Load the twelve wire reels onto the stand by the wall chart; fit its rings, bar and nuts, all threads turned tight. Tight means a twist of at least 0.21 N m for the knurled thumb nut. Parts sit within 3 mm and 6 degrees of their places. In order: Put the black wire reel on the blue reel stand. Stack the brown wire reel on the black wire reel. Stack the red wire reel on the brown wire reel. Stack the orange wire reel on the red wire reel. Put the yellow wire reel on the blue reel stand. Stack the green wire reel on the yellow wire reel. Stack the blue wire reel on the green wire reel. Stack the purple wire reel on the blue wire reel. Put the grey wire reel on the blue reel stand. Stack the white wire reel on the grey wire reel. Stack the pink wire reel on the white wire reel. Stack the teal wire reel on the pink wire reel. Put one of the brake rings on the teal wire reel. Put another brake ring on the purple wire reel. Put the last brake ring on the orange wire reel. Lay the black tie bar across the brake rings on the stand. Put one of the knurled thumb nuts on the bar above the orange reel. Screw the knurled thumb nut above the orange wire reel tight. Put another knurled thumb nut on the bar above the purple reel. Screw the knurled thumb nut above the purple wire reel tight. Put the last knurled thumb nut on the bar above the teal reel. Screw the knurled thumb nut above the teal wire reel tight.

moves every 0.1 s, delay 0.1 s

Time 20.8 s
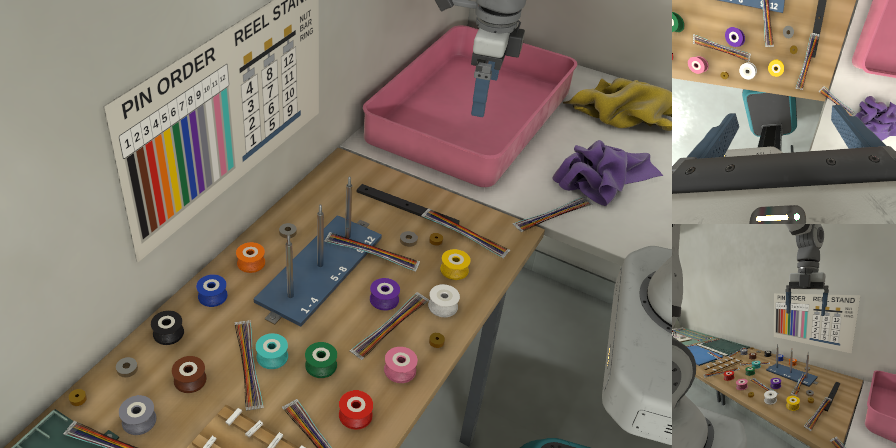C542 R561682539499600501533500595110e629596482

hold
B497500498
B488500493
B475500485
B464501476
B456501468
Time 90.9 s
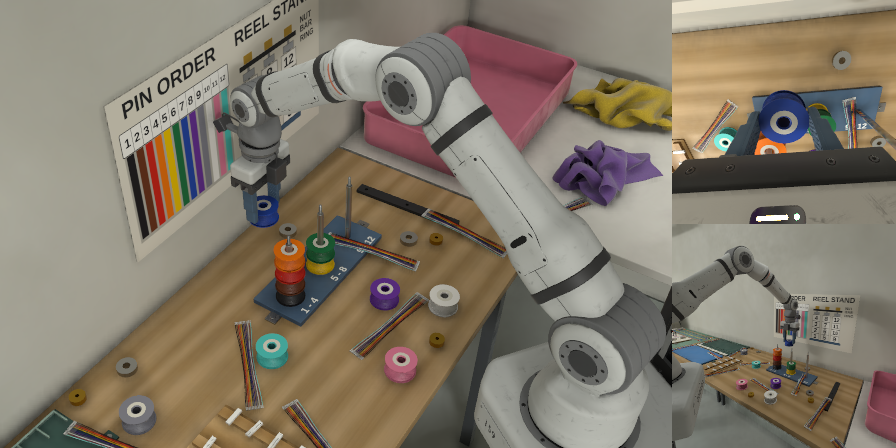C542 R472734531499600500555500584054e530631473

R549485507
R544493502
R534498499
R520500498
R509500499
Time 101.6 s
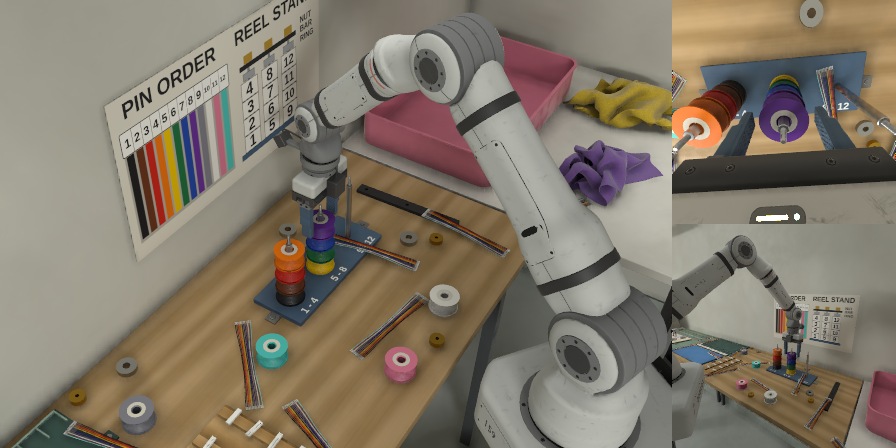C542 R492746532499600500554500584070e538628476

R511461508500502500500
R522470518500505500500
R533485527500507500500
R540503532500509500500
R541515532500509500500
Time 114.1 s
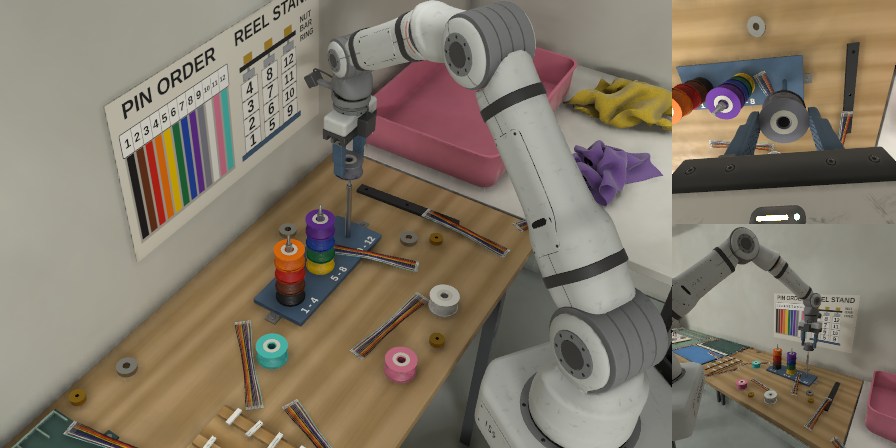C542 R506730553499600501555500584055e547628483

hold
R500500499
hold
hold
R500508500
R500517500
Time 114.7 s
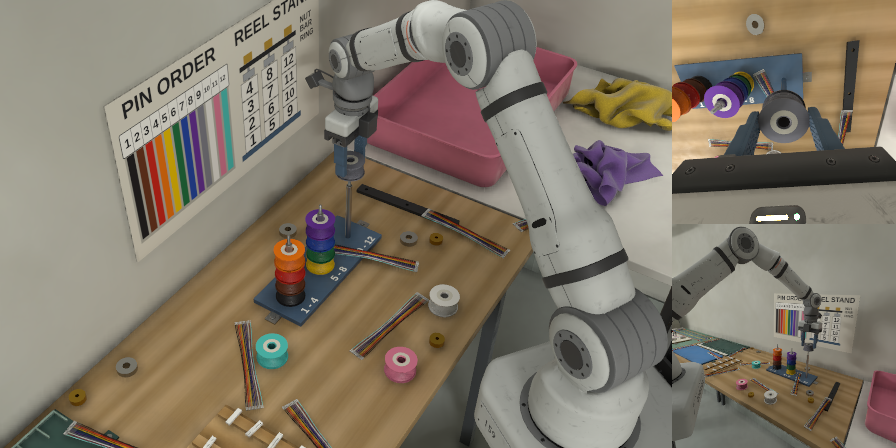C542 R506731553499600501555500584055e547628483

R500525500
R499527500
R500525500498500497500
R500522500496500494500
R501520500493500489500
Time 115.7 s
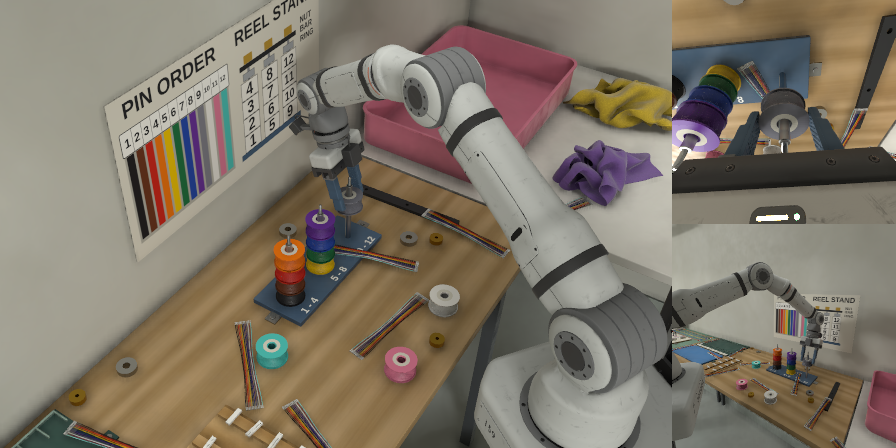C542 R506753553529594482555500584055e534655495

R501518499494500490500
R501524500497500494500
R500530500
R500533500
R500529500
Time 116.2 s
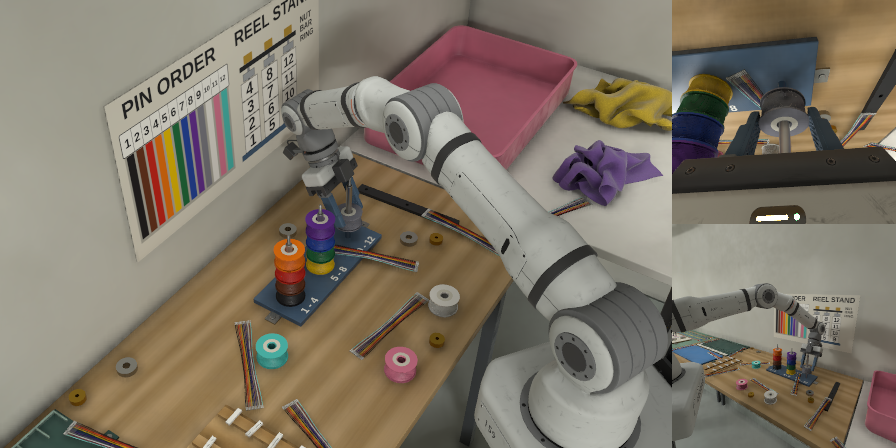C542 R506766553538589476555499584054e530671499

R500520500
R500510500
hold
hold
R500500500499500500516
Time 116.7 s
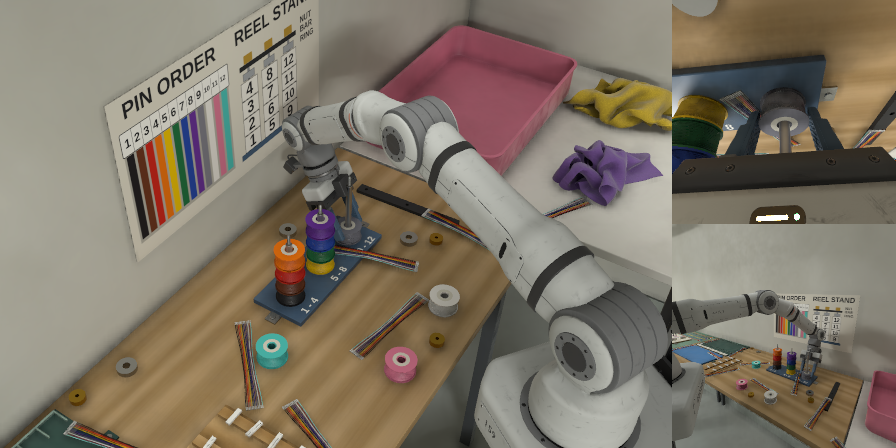C542 R506771553538590476555499584054e530674499

hold
hold
hold
hold
hold
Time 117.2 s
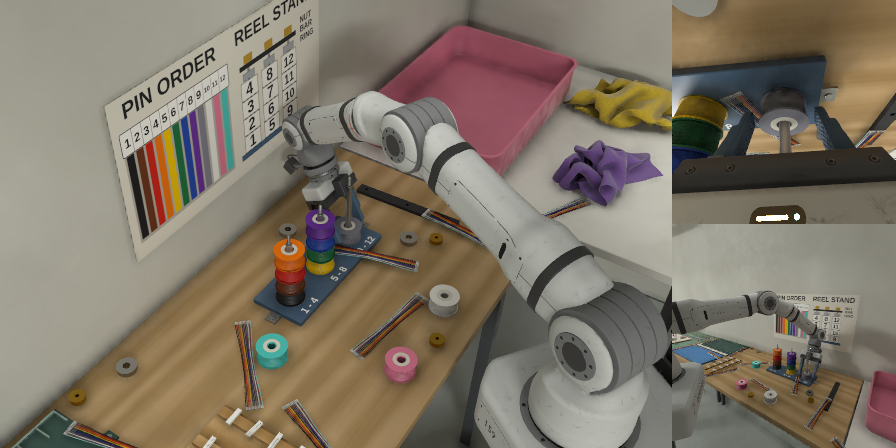C542 R506771553538589476555500584070e530675499

R500498500
R500490500
R500479500
R500465500
R500457500501500502500
R500461500504500506500
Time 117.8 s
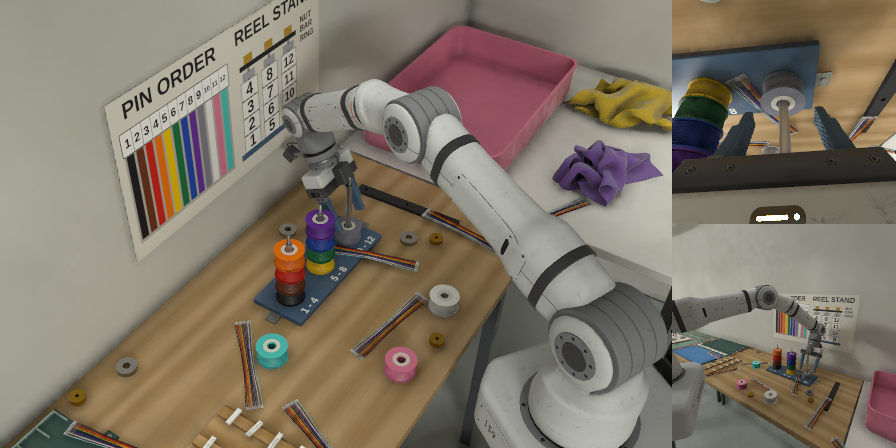C542 R506759553537590476555500584070e531666498

R500472500506500510500
R500481500508500513500
R499483501509500515500
R499483501511500516500
R500484500511500516500
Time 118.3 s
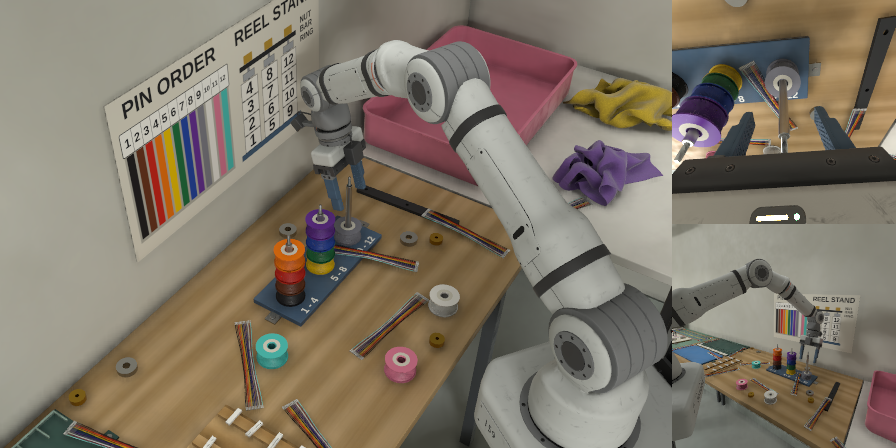C542 R506748553516598490554500584070e539644491

R506489493509500515500
R514495485507500512500
R526503475504500507500
R534510467
R538515462
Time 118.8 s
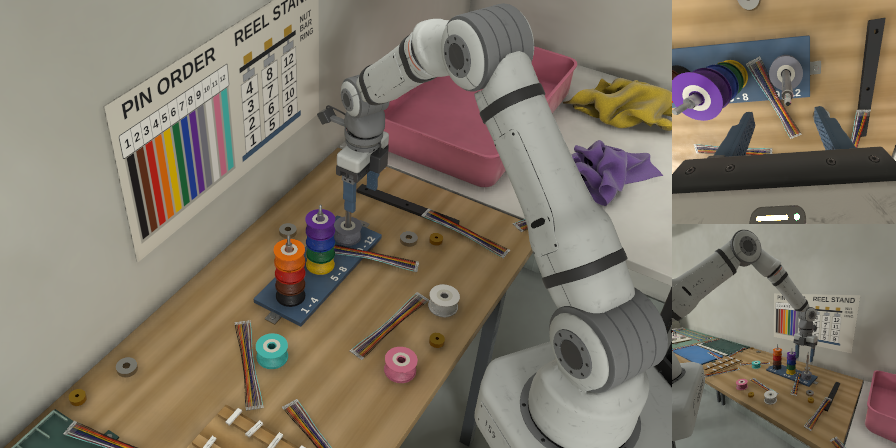C542 R515747544499600501554500584070e549627483

R539516461
R539515461
R539515461
R539516462
R539516462
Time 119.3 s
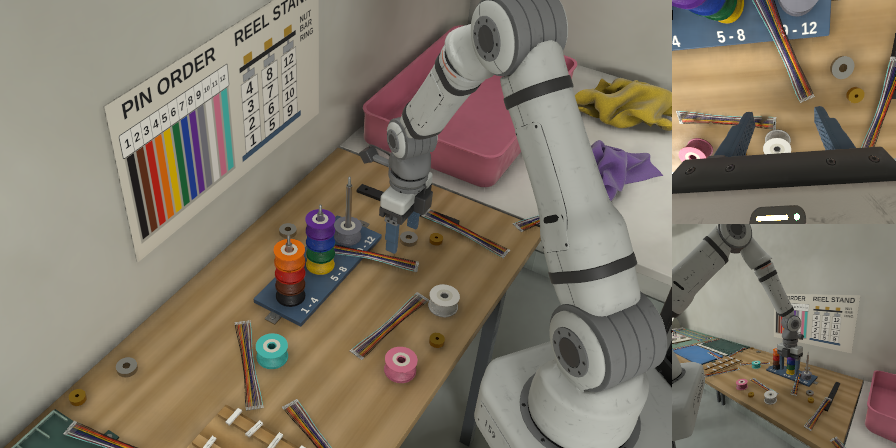C542 R536756523499600501554500584070e557619478

R539515462
R537515464
R528519472
R517522483
R507517493
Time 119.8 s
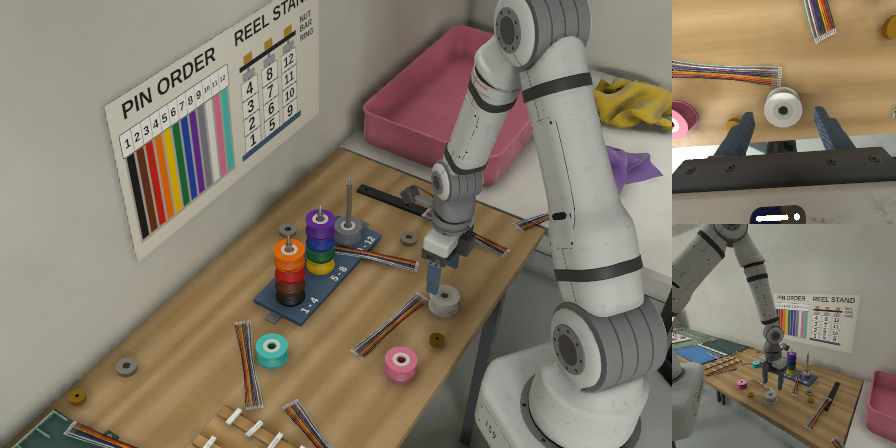C542 R550766509499600501555500584070e561619479

R502509497
R500502500
hold
hold
R500509500
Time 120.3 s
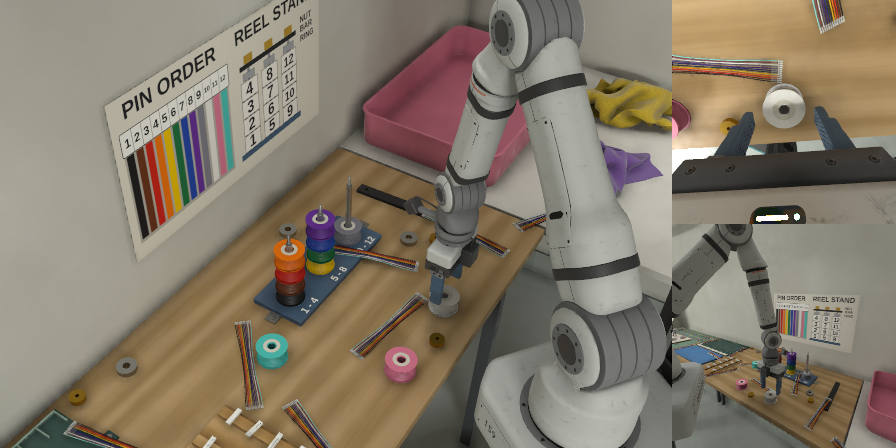C542 R550767509500600500554500584070e561620481

R500517500
R500521500
R500517500
R500510499
hold
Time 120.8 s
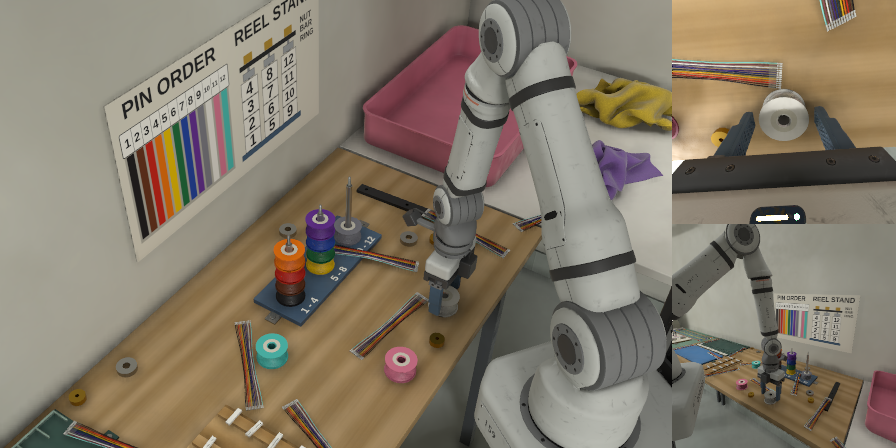C542 R550775509500600500554500584070e559626487

hold
R500500500500500500481
hold
hold
hold
hold
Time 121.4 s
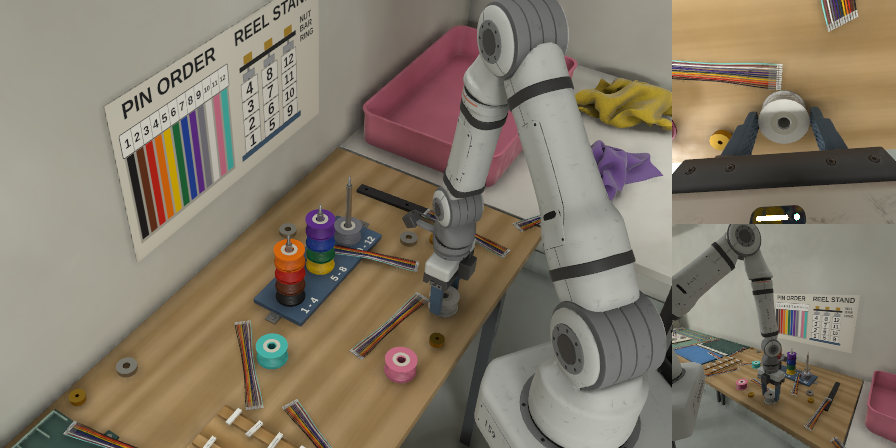C542 R550775509500600500554500584055e559627487

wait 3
R499490500
R497478502
R490464510
R482458518
R474459526
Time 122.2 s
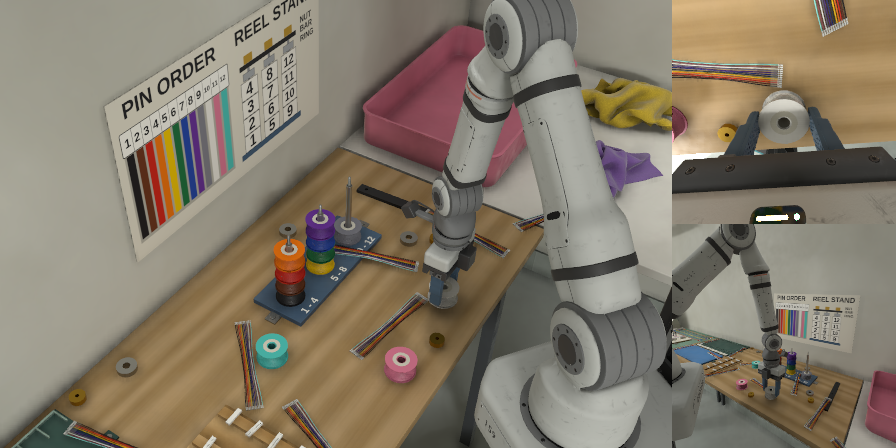C542 R548765511500600501555500584055e560619479

R469464531
R466467533
R466468534
R466468533
R466468534
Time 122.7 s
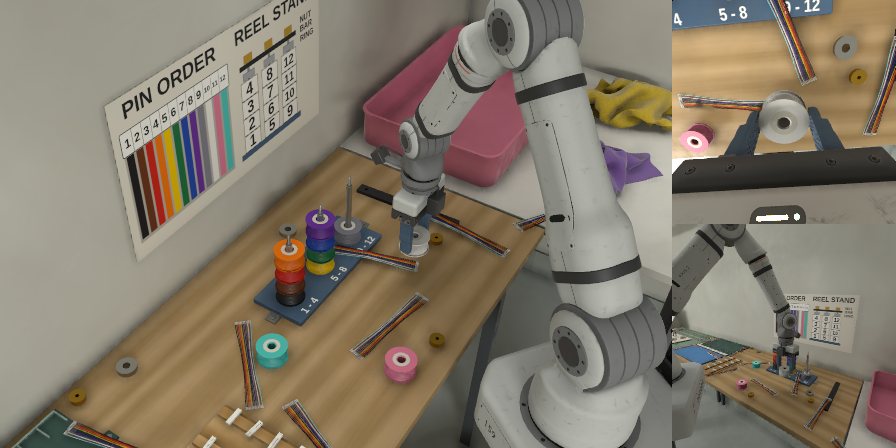C542 R532747526500600500554500584055e557616474

R466467534
R466468534
R465473535
R463480535
R467489532
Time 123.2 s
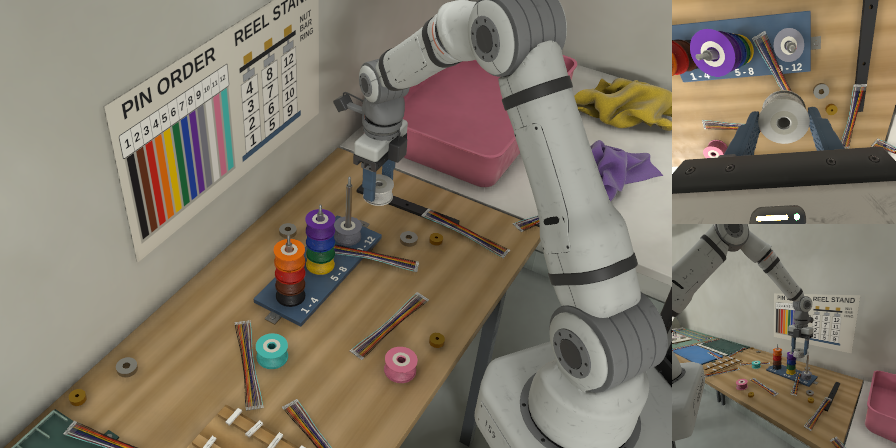C542 R515732544500600500554500584055e551622478

R474495526
R485499516
R492500508
hold
hold
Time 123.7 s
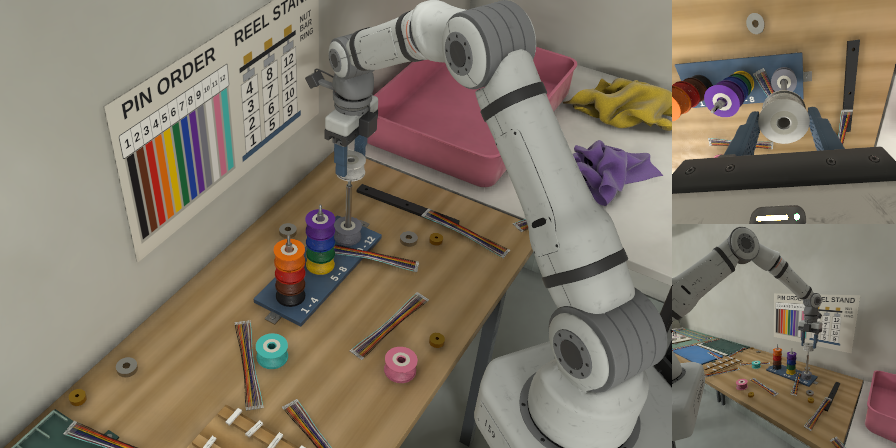C542 R506730553500600500554500584055e547628483

hold
R500508500
R500516500
R500525500
R500527500
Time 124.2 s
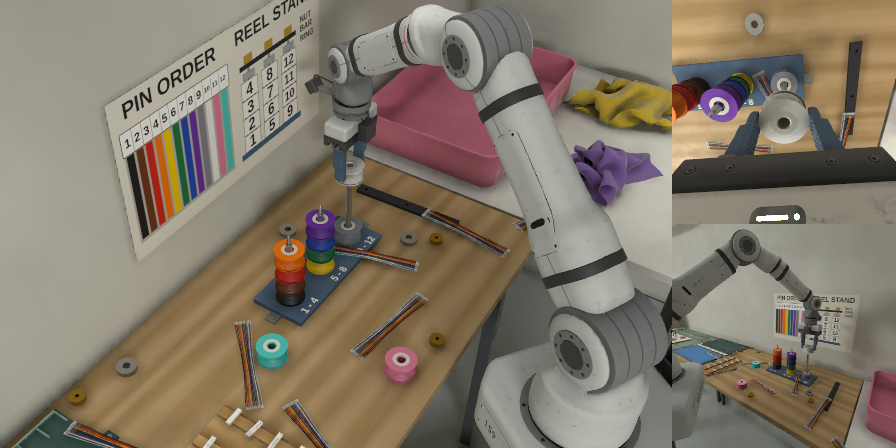C542 R505736553499600500554500584055e546630484

R501526499499500497500
R500522500496500494500
R500520500493500489500
R501521500491500486500
R501521499490500484500
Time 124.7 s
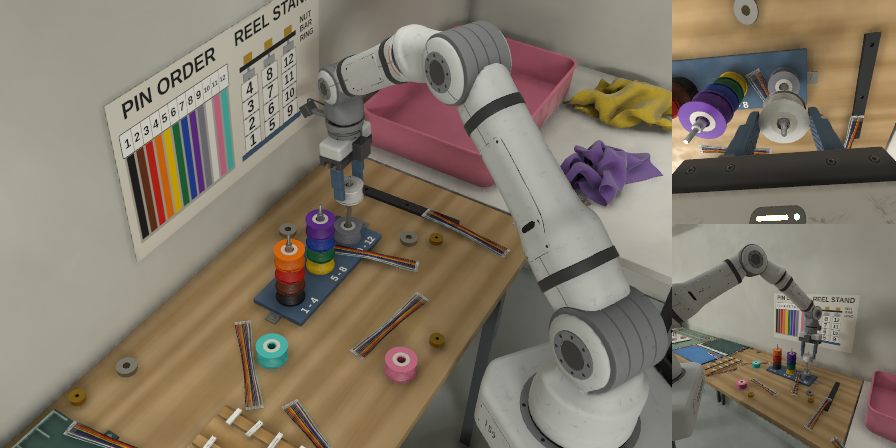C542 R506748553515598490555500584055e540642491

R501520499490500484500
R501517499491500484500
R501516500492500486500
R501518500494500490500
R501522500496500495500
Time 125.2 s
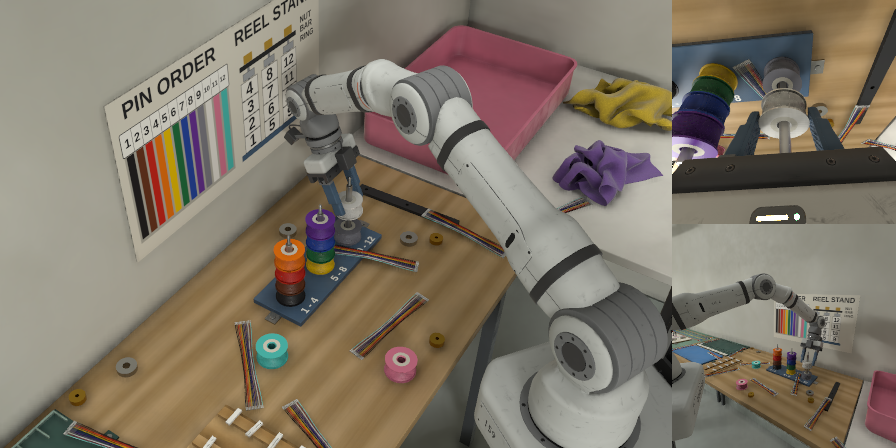C542 R506756553536590477555500584054e532664497

R500521500
R500518500
R500510500
hold
hold
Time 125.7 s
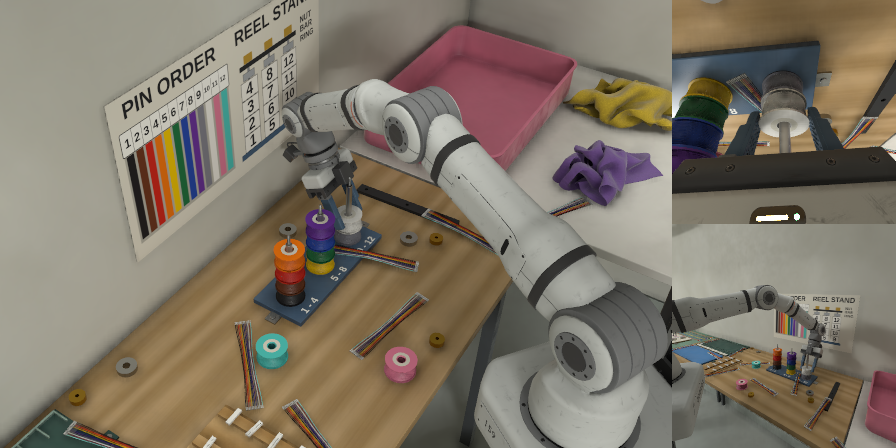C542 R506764553537590476555500584054e531670499

hold
R500500500500500500516
hold
hold
hold
hold
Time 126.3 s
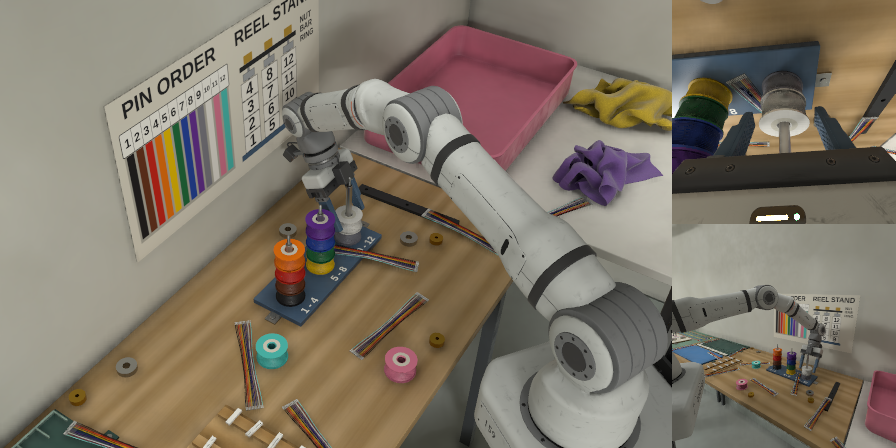C542 R506764553537590476555500584070e531670499

hold
R500494500
R500484500
R500475500501500501500
R500472500503500505500
R500474500506500509500
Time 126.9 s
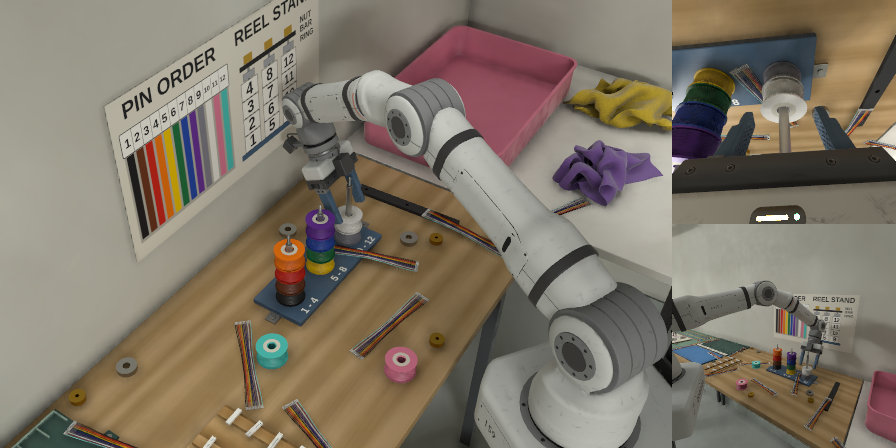C542 R506755553533592478554500584070e532662497

R499478501509500514500
R499482500510500516500
R499483501511500517500
R500484497510500516500
R502485491509500515500
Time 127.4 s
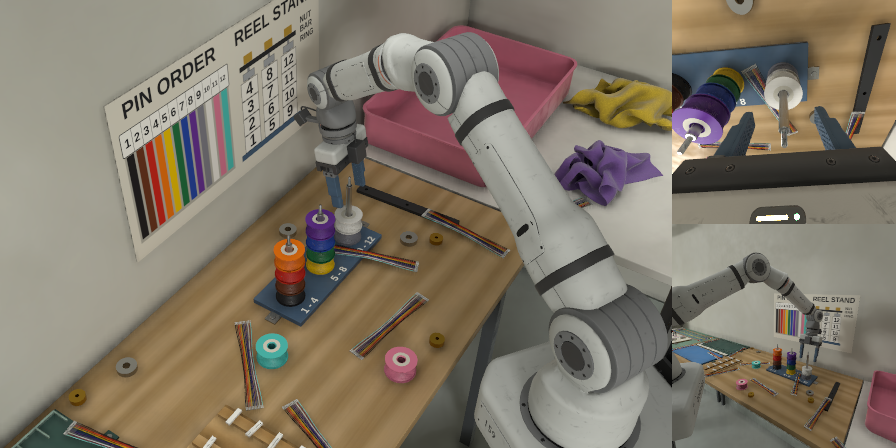C542 R506746552508600495554500584070e541640490

R505489477506500510500
R510494462503500505500
R513499450
R515504445499500499500
R516508444499500498500
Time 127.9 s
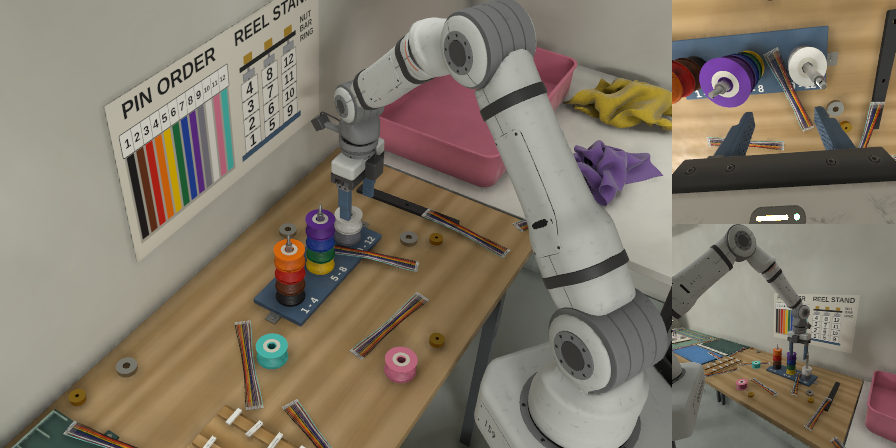C542 R511744534501600500554500584070e547623477

R516512445498500498500
R515514446498500498500
R515515446498500498500
R515516446499500498500
R515515446499500498500
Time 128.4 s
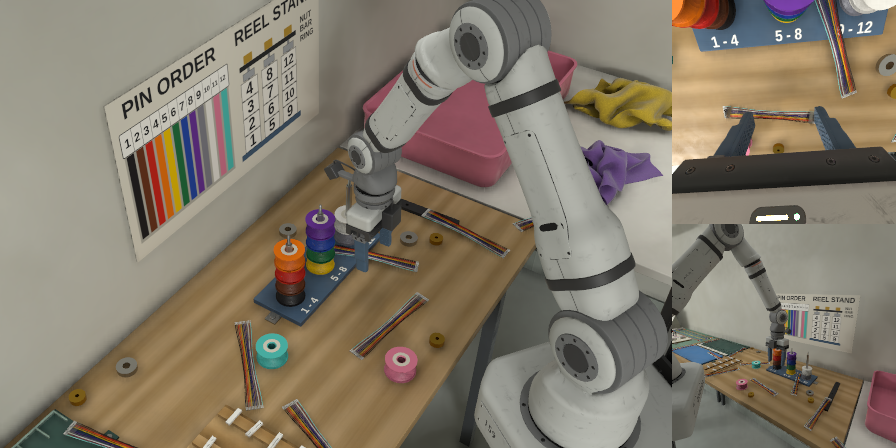C542 R519752504504600498554500584070e547616467

R515515446498500498500
R515515447498500498500
R515515447498500498500
R515515447498500498500
R513517454499500498500
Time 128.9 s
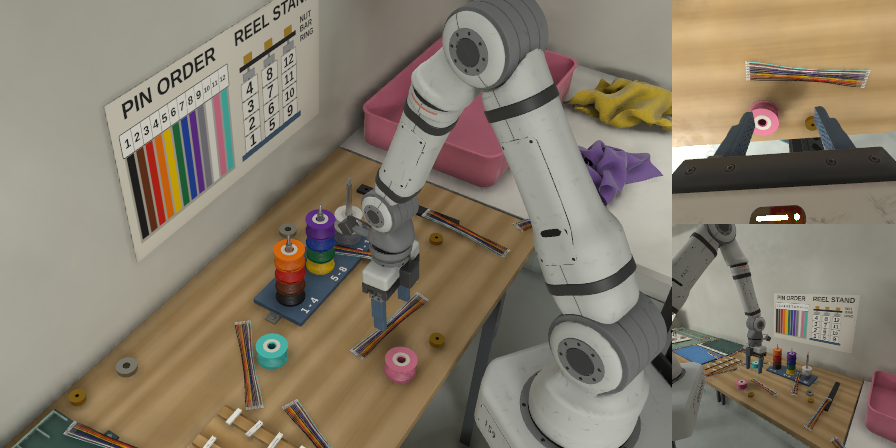C542 R525759479507600495554500584070e543614460

R509521468499500498500
R505520483
R502513494
R501505498
hold
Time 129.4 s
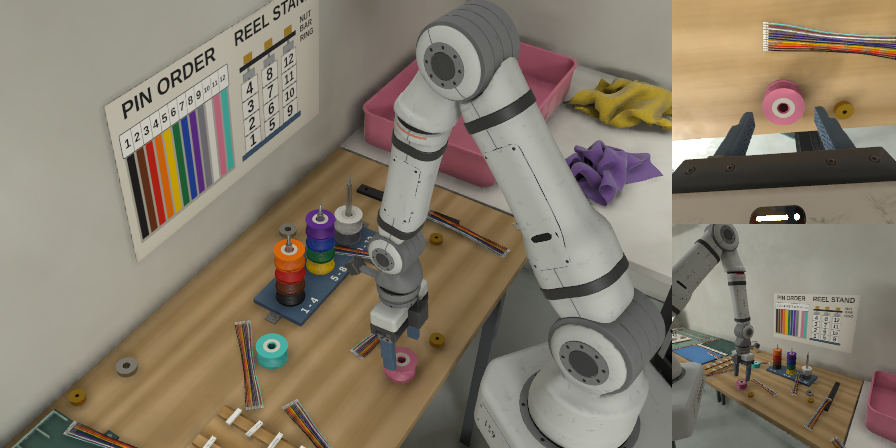C542 R528767470509599494554500584070e537618461

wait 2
R500500500
R500502500
R500509500
R500516500
R500520500
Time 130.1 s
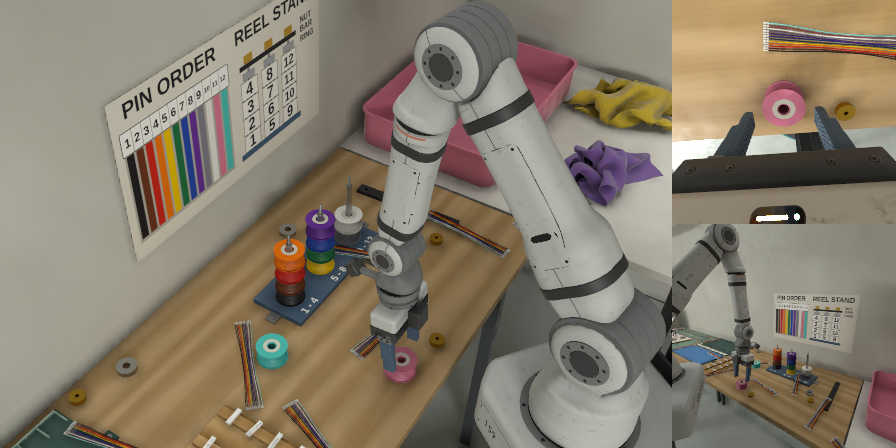C542 R528769470509599494554500584070e534621463

R500518500
R500511500
hold
hold
R500499500500500500481
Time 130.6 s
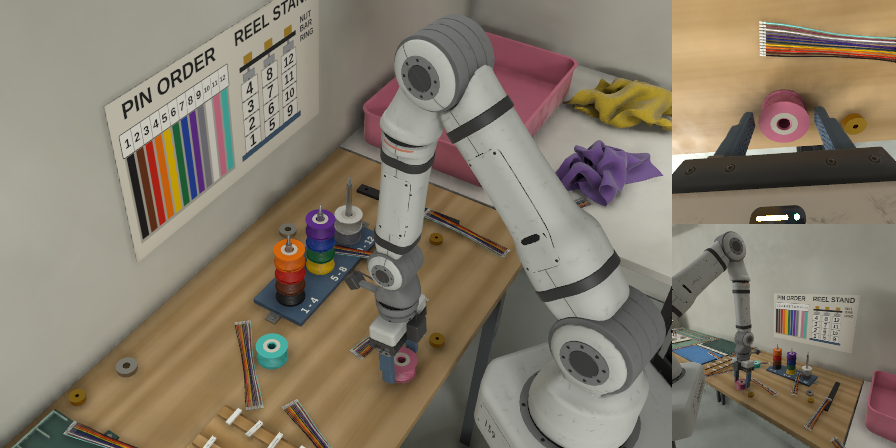C542 R528775470509599494554500584070e531625466

hold
hold
hold
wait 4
R500490501
R499479504
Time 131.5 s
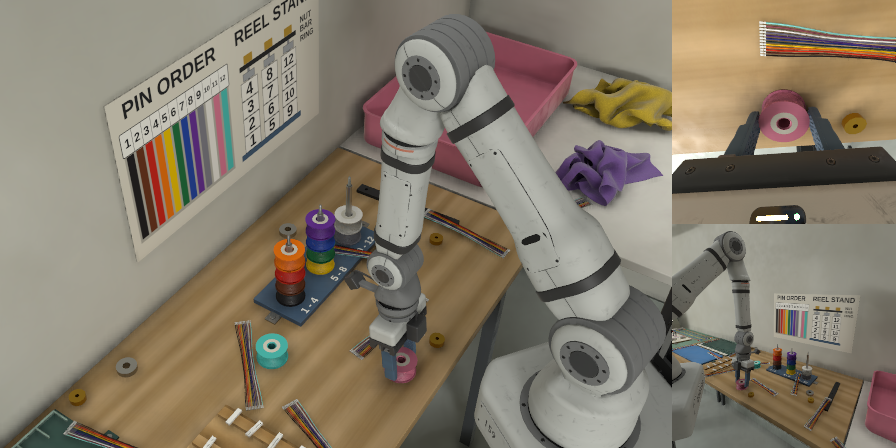C542 R528775470509599494554500584055e532624465

R497467514
R495462526
R492464539
R491470545
R490473548
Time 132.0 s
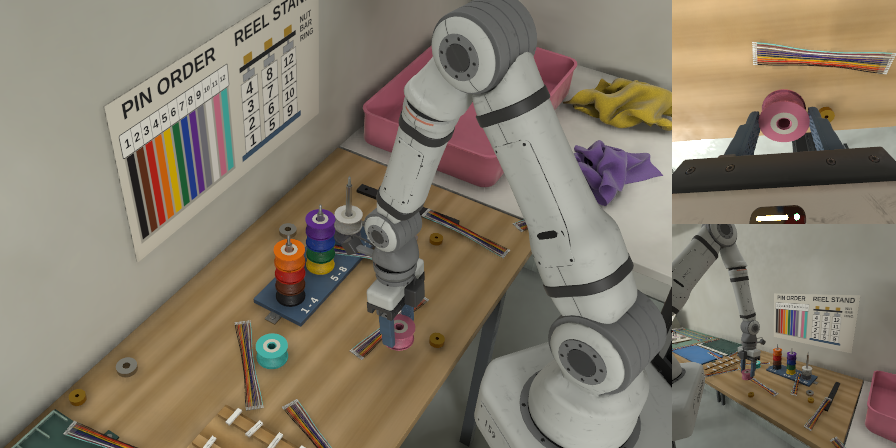C542 R526759482509599494554500584055e544614462

R489474549
R489474549
R490474549
R490474549
R490474549
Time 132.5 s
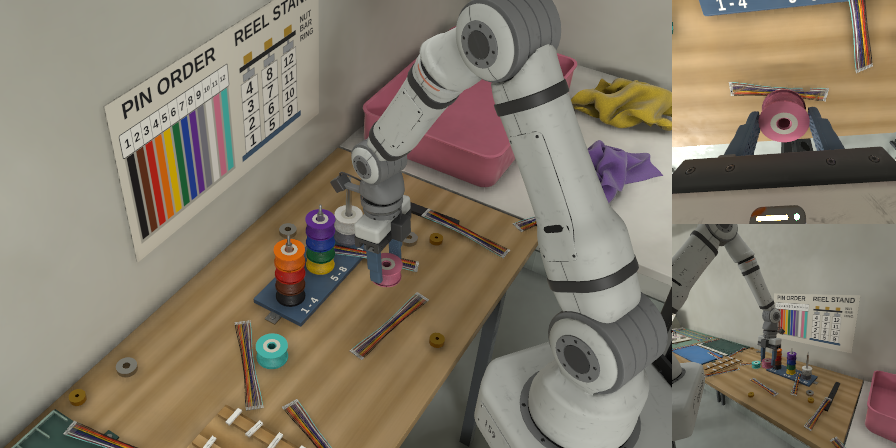C542 R521745507509599494554500584055e550614466

R489475549500500500500
R489476549
R487477550
R485481550
R482486550
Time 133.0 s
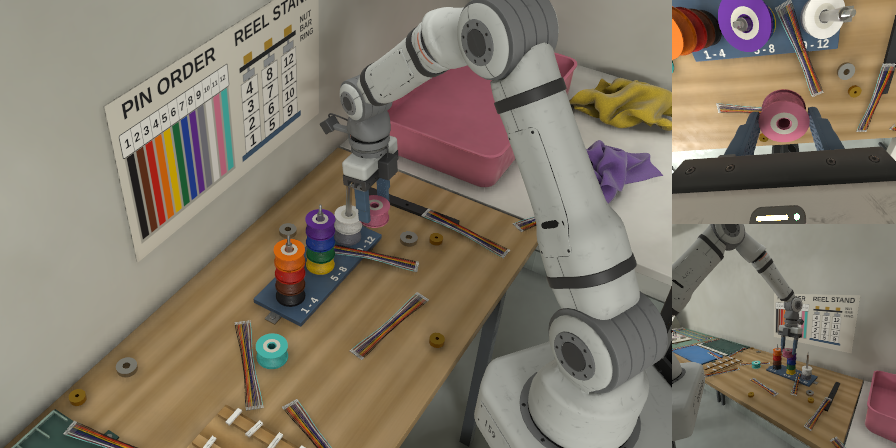C542 R515733531509599494554500584055e549620475

R480491549
R481496542
R483499532
R489501518
R495500508
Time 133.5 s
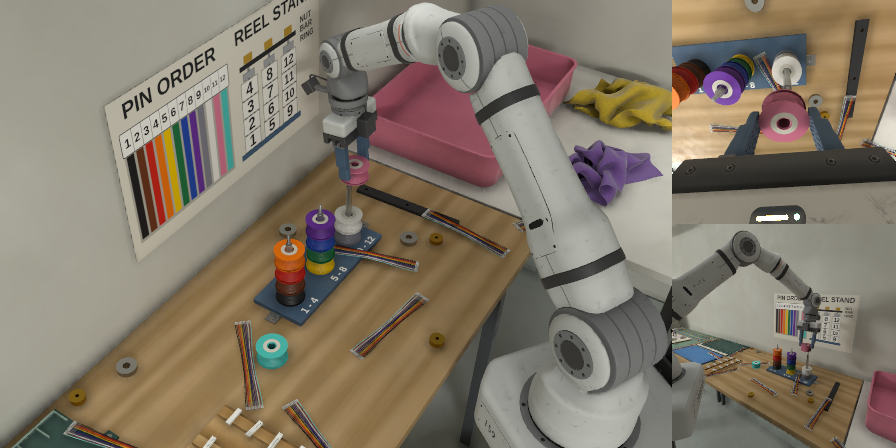C542 R506730552509599494554500584055e544632485

R499500502
hold
hold
hold
R500507500
R500515500
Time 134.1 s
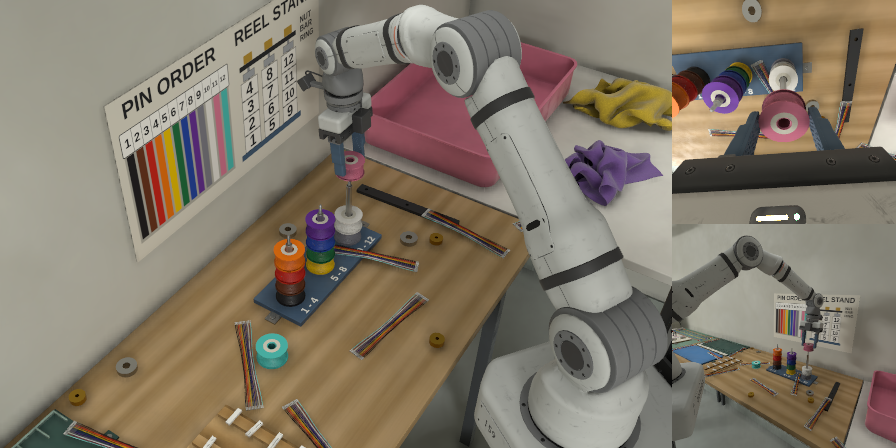C542 R506730553509599494554500584055e544633485

R500524500
R500526500
R500530499
R500531500
R500533500
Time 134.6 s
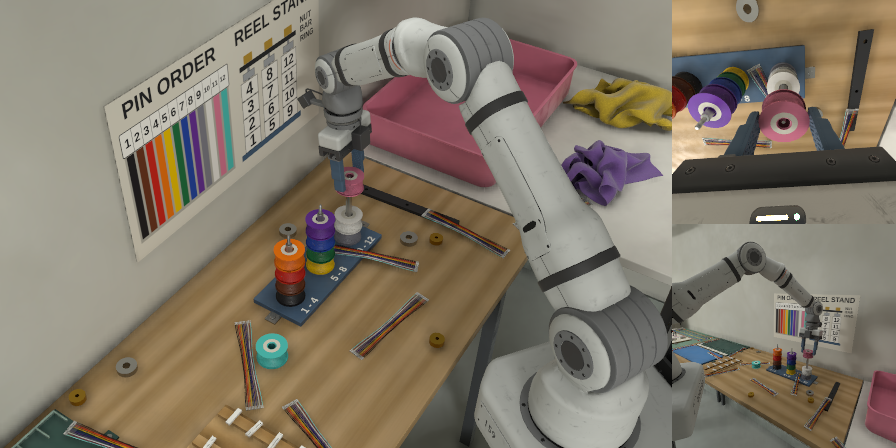C542 R506743553509599494554500584055e542639489

R500532500
R500527500
R500519500
R500509500
hold
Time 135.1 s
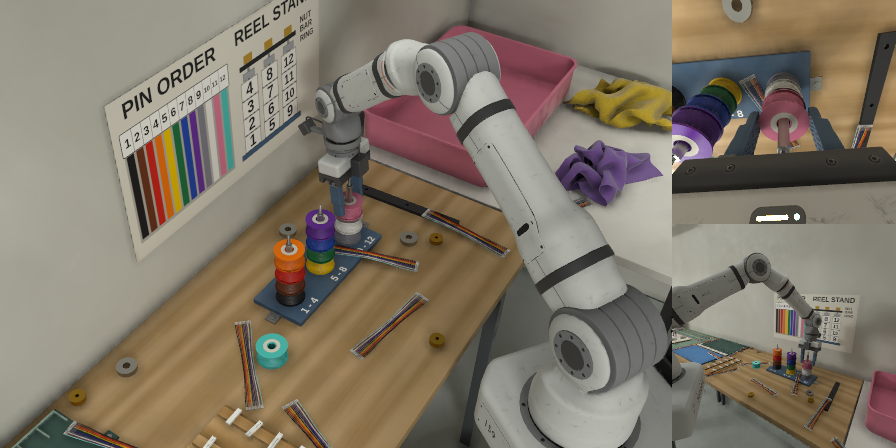C542 R506756553509599494554500584055e540645492

R500500500
hold
hold
R500500500500500500515
hold
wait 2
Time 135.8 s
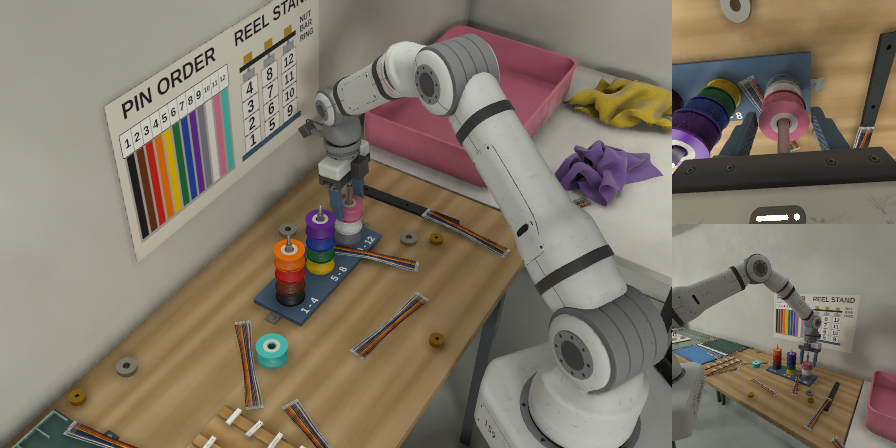C542 R506756553509599494554500584070e540645492

hold
hold
R500494500
R500484500501500501500
R500469500502500503500
R500455500504500506500
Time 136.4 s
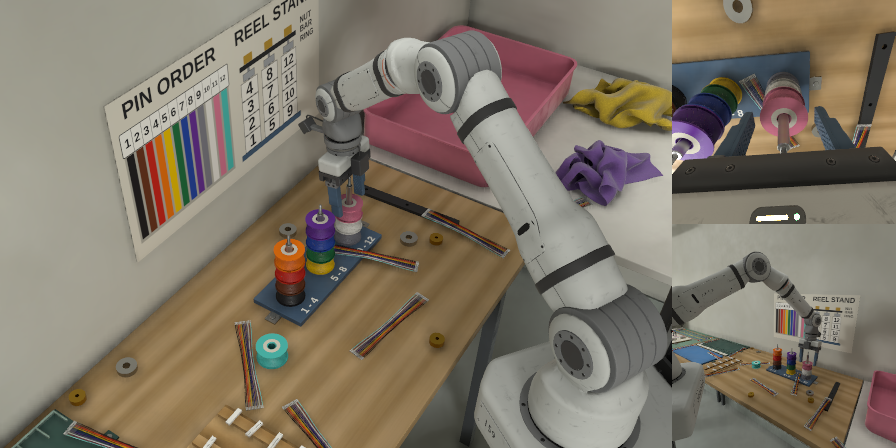C542 R506751553508600495554500584070e541641490

R499452497504500507500
R496457492503500506500
R490472479502500503500
R483488463
R479500450
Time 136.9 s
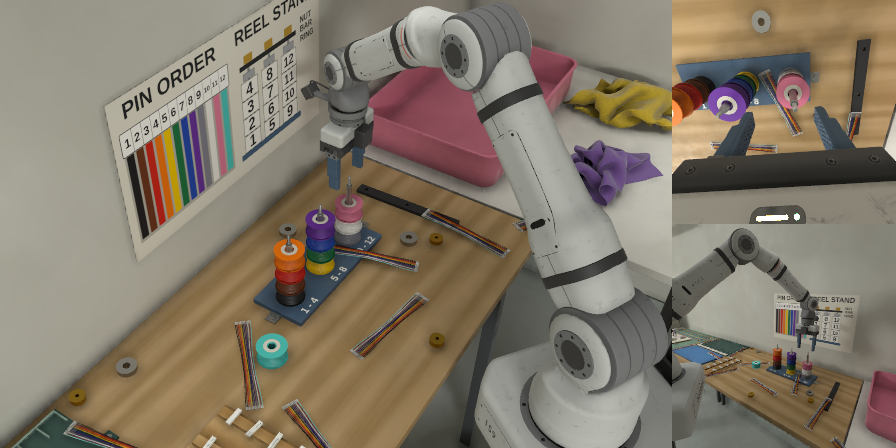C542 R501734543500600501554500584070e545626479

R477506446
R477508447
R477509447500500501500
R477509446
R477508446
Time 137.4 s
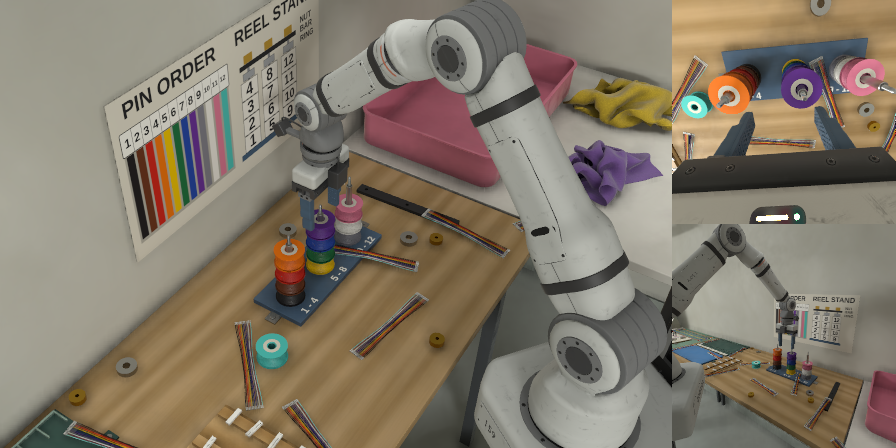C542 R490737519499600501554500584070e539619466

R476508446
R477508446
R477509446
R477509446
R478514450
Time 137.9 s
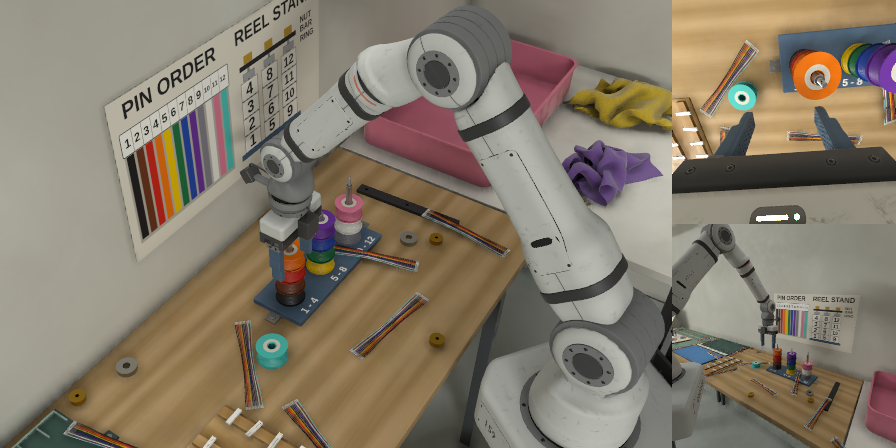C542 R478742492499600501554500584070e532617454

R481523455
R486533467
R492541481
R496543492
R499540497
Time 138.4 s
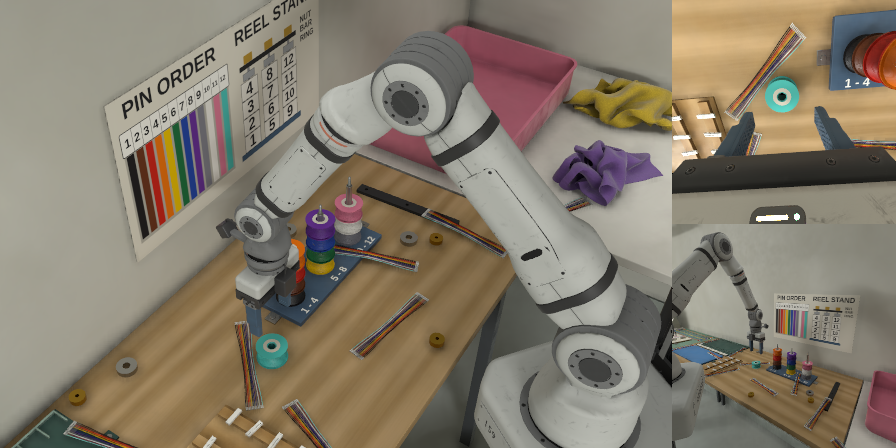C542 R472760477499600501554500584070e521625451

R500530499
R500516500
R500505501
hold
hold
R500500500
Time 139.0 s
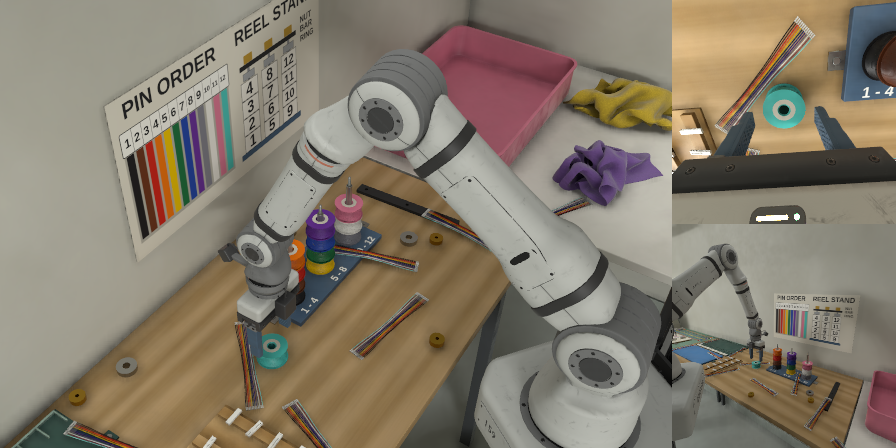C542 R472767477499600500554500584070e517630454

hold
R500501500
R500508500
R500516500
R500520500
R500518500
R500511500
